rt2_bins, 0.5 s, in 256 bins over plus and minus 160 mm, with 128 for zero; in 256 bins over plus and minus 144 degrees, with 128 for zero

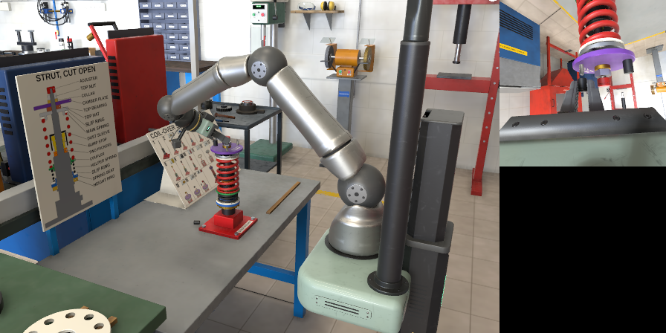R 536 -182 1064, -42 -71 -57, 86 -51 0, 14. Base. Camera -179 1057 1483, 42 -84 -34, -89 -45 -1

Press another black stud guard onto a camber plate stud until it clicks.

0 128 128 118 128 128 128 255 128 128 128
